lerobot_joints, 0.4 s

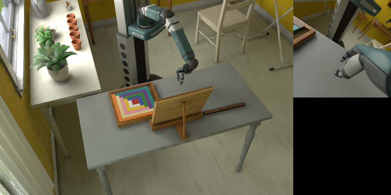R joints 25 64 62 85 -161, 537 -249 826, 0 -22 -98, -76 64 -14, 20, tips 15 23 124, 15 71 125, 6 43 74. Torso joints 620. Base. Camera 1323 -1522 2216, -46 53 -72, 79 61 -5
{"j1.pos": 24.8, "j2.pos": 63.8, "j3.pos": 61.7, "j4.pos": 84.5, "j5.pos": -161.1, "grip.pos": 20, "thumb_x.pos": 14.5, "thumb_y.pos": 22.6, "thumb_z.pos": 124.4, "index_x.pos": 15.3, "index_y.pos": 71.1, "index_z.pos": 125.3, "middle_x.pos": 6.1, "middle_y.pos": 43.2, "middle_z.pos": 74.3, "t1.pos": 619.6, "forward.pos": 0.0, "left.pos": 0.0, "turn_left.pos": 0.0}

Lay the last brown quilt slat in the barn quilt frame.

{"j1.pos": 24.7, "j2.pos": 63.9, "j3.pos": 61.8, "j4.pos": 84.2, "j5.pos": -163.5, "grip.pos": 21, "thumb_x.pos": 14.7, "thumb_y.pos": 22.7, "thumb_z.pos": 124.4, "index_x.pos": 15.2, "index_y.pos": 70.7, "index_z.pos": 125.2, "middle_x.pos": 6.0, "middle_y.pos": 43.5, "middle_z.pos": 73.9, "t1.pos": 619.6, "forward.pos": -0.1, "left.pos": 0.0, "turn_left.pos": 0.0}
